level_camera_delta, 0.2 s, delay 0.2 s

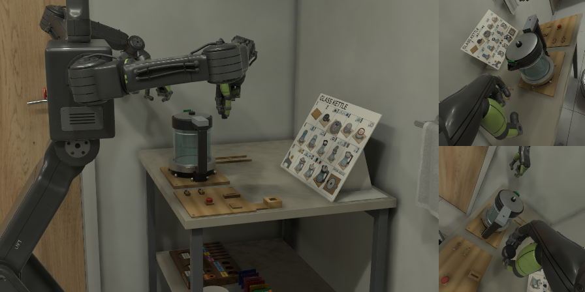R 17 359 1894, -1 100 0, -28 0 96, 22, tips 15 28 124, 24 65 125, 6 65 125, -10 43 56, -22 41 51. L -223 400 2268, -1 100 0, -91 -1 41, 20, tips 17 -23 106, 17 -72 107, 6 -44 74, -10 -40 66, -21 -39 60. Base. Camera 623, 0 24 97, 100 0 0

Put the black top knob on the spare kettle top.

R498500501500500500485t502518495i498489497m500492497r500500500l500500500 L499500500500500500501t500500500i500500501m500500500r500500500l500500500 B486501578
